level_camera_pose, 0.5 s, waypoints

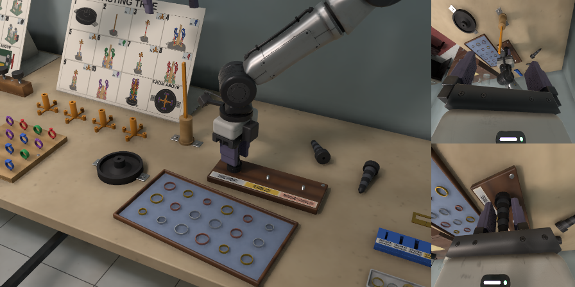R 45 611 834, 0 100 0, 61 0 80, 31. L -98 350 1042, 10 96 -25, 92 0 38, 94. Base. Camera 670, 0 57 82, 100 0 0
R511653459500600500561500580031 L476588511510596475592500538094 B500500500

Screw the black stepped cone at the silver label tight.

R511653458500600500561500579000
